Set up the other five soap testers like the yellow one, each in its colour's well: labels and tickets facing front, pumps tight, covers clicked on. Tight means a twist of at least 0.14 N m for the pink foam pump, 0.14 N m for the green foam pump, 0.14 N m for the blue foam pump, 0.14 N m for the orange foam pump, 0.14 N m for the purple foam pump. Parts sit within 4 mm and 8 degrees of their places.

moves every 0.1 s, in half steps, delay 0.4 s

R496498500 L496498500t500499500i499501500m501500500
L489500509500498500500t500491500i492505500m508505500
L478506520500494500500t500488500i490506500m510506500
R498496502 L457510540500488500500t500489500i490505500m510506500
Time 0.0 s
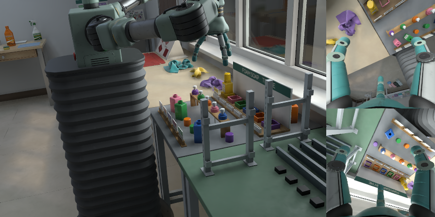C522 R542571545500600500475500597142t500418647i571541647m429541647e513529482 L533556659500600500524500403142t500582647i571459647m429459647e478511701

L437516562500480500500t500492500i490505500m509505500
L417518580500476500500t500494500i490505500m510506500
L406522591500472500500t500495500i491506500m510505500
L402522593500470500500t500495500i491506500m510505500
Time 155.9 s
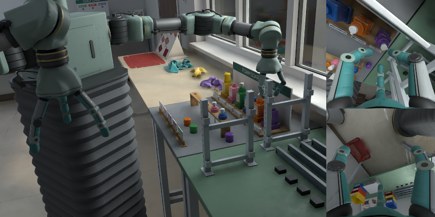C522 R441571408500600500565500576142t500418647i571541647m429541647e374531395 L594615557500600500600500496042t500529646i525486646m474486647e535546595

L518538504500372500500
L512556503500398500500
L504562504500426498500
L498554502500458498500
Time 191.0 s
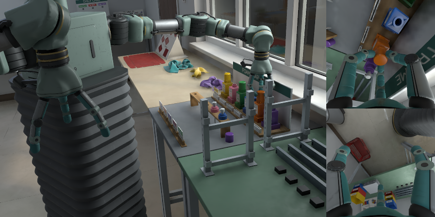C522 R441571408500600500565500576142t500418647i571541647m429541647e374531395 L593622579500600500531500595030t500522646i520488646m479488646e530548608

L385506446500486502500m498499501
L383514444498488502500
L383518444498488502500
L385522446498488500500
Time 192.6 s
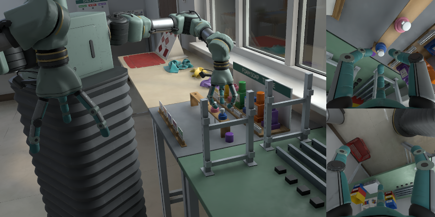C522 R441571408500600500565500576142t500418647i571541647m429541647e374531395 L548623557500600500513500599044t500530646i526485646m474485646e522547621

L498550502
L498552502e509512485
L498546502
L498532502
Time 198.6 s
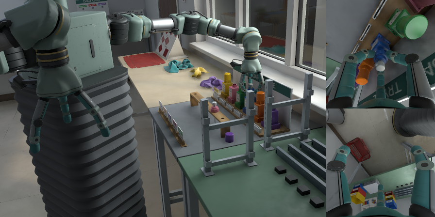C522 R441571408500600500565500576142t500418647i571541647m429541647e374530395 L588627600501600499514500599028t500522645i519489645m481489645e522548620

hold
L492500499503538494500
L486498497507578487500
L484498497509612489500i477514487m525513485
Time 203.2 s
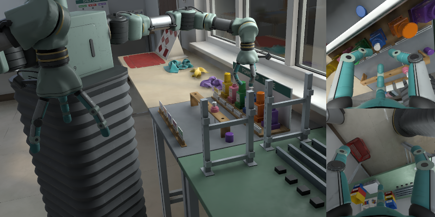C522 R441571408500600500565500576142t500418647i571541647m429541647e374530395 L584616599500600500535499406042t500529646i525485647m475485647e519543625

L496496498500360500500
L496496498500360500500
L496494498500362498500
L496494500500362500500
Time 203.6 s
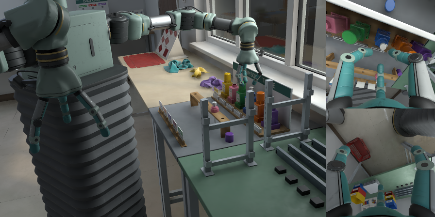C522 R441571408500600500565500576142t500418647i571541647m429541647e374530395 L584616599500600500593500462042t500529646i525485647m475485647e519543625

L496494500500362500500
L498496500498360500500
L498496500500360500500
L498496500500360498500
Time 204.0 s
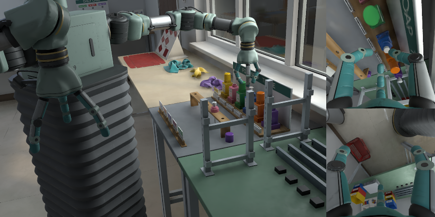C522 R441571408500600500565500576142t500418647i571541647m429541647e374530395 L583615599500600500585500553042t500529646i525485647m475485647e519544625

L496496500500362500500
Re504500502 L496496500498362500500e504496496
L496494500498360500500
L500494500500362498500
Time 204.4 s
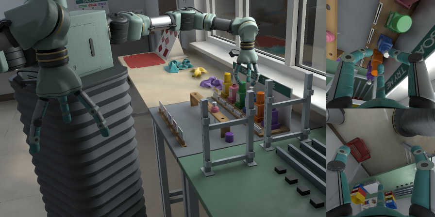C522 R441571408500600500565500576142t500418647i571541647m429541647e374530395 L584615599500600500528500596042t500529646i525485647m475485647e519544625

L506494501500366500500
L514500503500378500500
L520518504500402500500
L520540504500430500500
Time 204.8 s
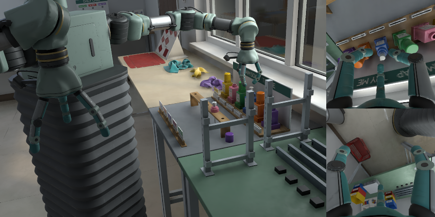C522 R441571408500600500565500576142t500418647i571541647m429541647e374530395 L584615599500600500448500585042t500529646i525485647m475485647e519544625

L512556503500460500500
L504562502
L498552502
L496540500500500498500
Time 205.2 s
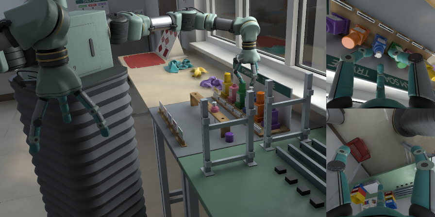C522 R441571408500600500565500576142t500418647i571541647m429541647e374530395 L586617600500600500403500522042t500529646i525485647m475485647e521546622

L496520500e507502491
hold
hold
hold
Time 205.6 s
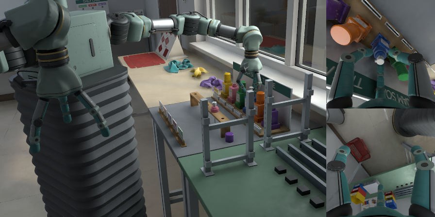C522 R441571408500600500565500576142t500418647i571541647m429541647e374530395 L588627600500600500401500510042t500529646i525485647m475485647e522549620

hold
Lt500496500i496502500m504502500
Lm504503500
Lt500496500i496502500m504503500
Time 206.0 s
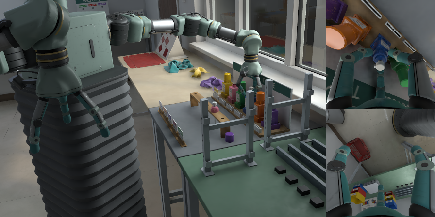C522 R441571408500600500565500576142t500418647i571541647m429541647e374530395 L588629600500600500401500510042t500529646i525485647m475485647e523549619

Lt500496500i496502500m504503500
Lt500496500i496502500m502501500
Lt500496500i499500500m500500499
Lt500497498i494503497m507504497
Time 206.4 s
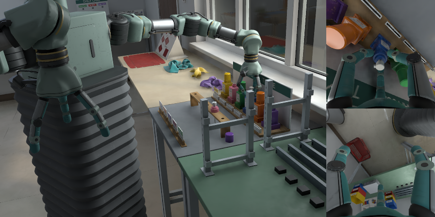C522 R441571408500600500565500576142t500418647i571541647m429541647e374530395 L588629600500600500401500510036t500526646i523487647m478487647e523549619

Lt500489495i484510492m518510492
Lt500482491i475515485m527515485
Lt500480490i473515484m527515484
L496496500500502498500
L490496499501514494500
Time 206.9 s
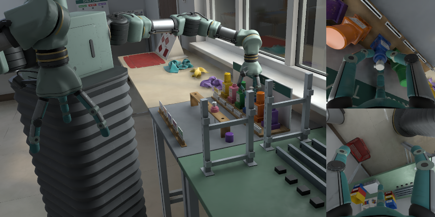C522 R441571408500600500565500576142t500418647i571541647m429541647e374530395 L588629600500600500401500510031t500523646i521488647m479488647e523549619

L486498497503532488500m526513484
L486498497505568490500
L490498499508602495500
L494498499508626499500
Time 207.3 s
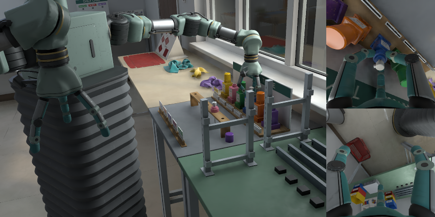C522 R441571408500600500565500576142t500418647i571541647m429541647e374530395 L588629600501600500401501511028t500522645i520489646m480490646e522549620

L498498498508634501500
L498498498508636501500
L498498500510636501500m528512484
L496498500510636501500
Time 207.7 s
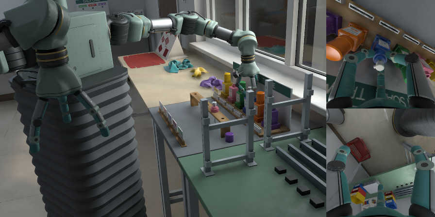C522 R441571408500600500565500576142t500418647i571541647m429541647e374530395 L586629600506600501410505543028t500521645i520489646m480490646e520548623

L496498500510636503500
L496498500510638503500
L498498500510638501500
L498498500508638501500m528511484
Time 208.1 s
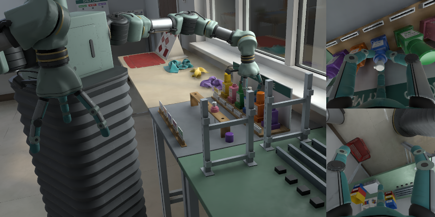C522 R441571408500600500565500576142t500418647i571541647m429541647e374530395 L587629600507600501479500598028t500521645i520489646m480491646e520548623

L496498500508636501500
L496498500508636501500
L496498500510636501500
L498498500510638501500
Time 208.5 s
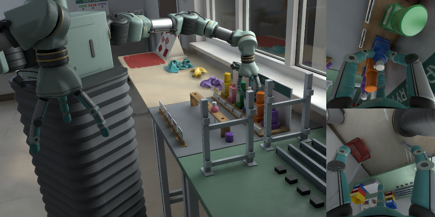C522 R441571408500600500565500576142t500418647i571541647m429541647e374530395 L587630600506600502549496587028t500521645i520489646m480491646e520548623

L498498500510638501500
L498498500508636501500t500482491m528510484
L496498500508636501500
L496498500508636501500
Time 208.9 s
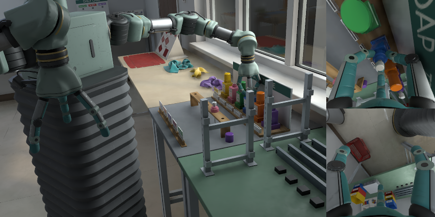C522 R441571408500600500565500576142t500418647i571541647m429541647e374530395 L586630600506600501597494524028t500521645i520489646m480490646e520548623

L496498500508638501500
L498498500510638501500
L498498500510636501500
L498498500510636501500m528509485
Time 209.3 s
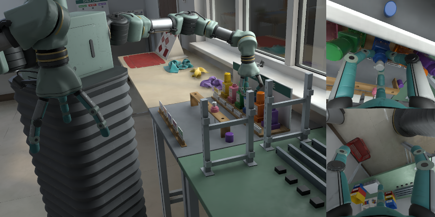C522 R441571408500600500565500576142t500418647i571541647m429541647e374530395 L587630600506600501584495445028t500521645i520489646m480490646e520548623

L496498500508636503500
L496498500508638503500
L498498500508632503500
L504498500503610508500e518500476
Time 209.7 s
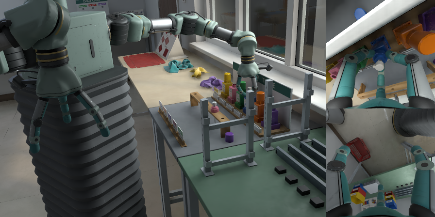C522 R441571408500600500565500576142t500418647i571541647m429541647e374530395 L587630600507600502517501401028t500521645i520489646m481490646e520548623

L508498501499580512500
L508498501499546512500
hold
hold
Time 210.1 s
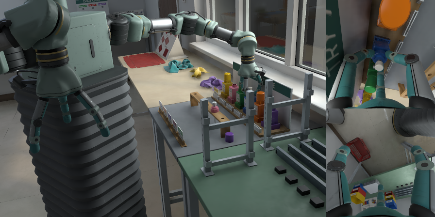C522 R441571408500600500565500576142t500418647i571541647m429541647e374530395 L587630600506600501440505420028t500521645i521489646m481489646e520548623

hold
Lt500483492i472514483m528510484
hold
hold
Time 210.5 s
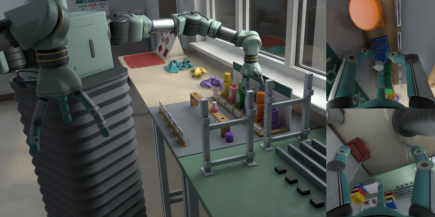C522 R441571408500600500565500576142t500418647i571541647m429541647e374530395 L588630600500600500415500447028t500520645i521489646m481489646e523548619

L496496500t500491496i485507493m515505493
L496488500t500500499i499500500m501500500
L496462500t500502500i501500500m499499500
L496432500500496500500t500503500i502499500m498499500
L490412499500484498500t500503500i502499499m498498499
L482416496500464500500i503498500m496498500
L473446494500434500500t500503501m496498500
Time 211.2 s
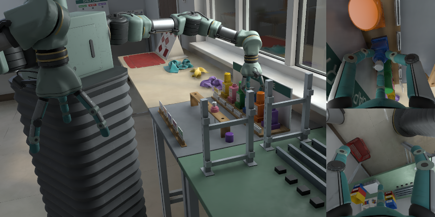C522 R441571408500600500565500576142t500418647i571541647m429541647e374530395 L588630600500600500415500447030t500521645i522488647m480489646e523548619

L473478492500408500500t500503501
L480498496500388500500t500503501
L490500497498378500500t500503501i500499500
L496498500498372500500
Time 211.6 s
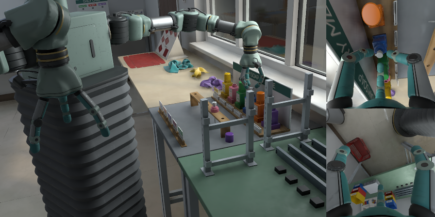C522 R441571408500600500565500576142t500418647i571541647m429541647e374530395 L587618600501600500420501440036t500525645i524487646m478487646e521544623

L496496500498370500500
L496496500500370500500
L496496500500370500500
L496496500500370500500
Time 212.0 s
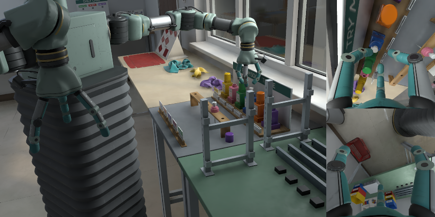C522 R441571408500600500565500576142t500418647i571541647m429541647e374530395 L584616599501600500468500405041t500528646i525486647m475486646e519543625

L498496500500370500500
L498496498500370500500
L496496500500370500500
L496496500500368498500
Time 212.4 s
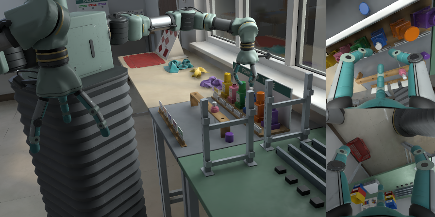C522 R441571408500600500565500576142t500418647i571541647m429541647e374530395 L584616599500600500544500410042t500529647i525485647m475486646e519544625

L498496500500368498500
L506496501500370498500
L516498503498372500500e518500480
L520516504498376500500
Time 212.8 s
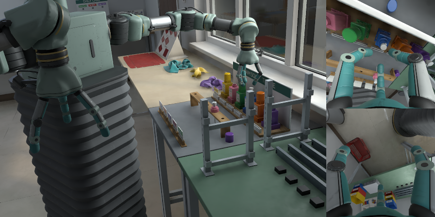C522 R441571408500600500565500576142t500418647i571541647m429541647e374530395 L584616599500600500595500467042t500529647i525485647m475486646e519544625

L520538504500384500500
L512558503500408500500
L504564504500434500500
L500552502500464500500
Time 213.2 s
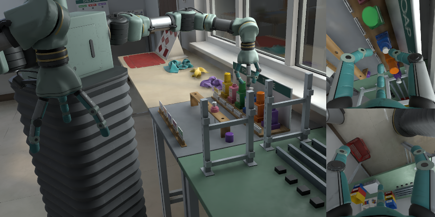C522 R441571408500600500565500576142t500418647i571541647m429541647e374530395 L585616599501600500590499544042t500529647i525485647m475486646e519545625

L496538500
L496520498500496498500
hold
hold
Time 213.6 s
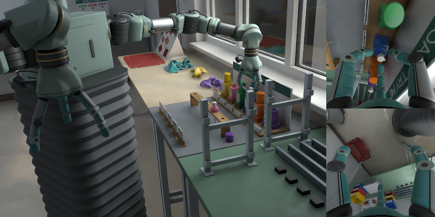C522 R441571408500600500565500576142t500418647i571541647m429541647e374530395 L588625600500600500550500587042t500529647i525485647m475486646e522547620

hold
Lt500496500i496502500m503502500
Lt500495500i496503500
Lt500495500i496503500m504502500
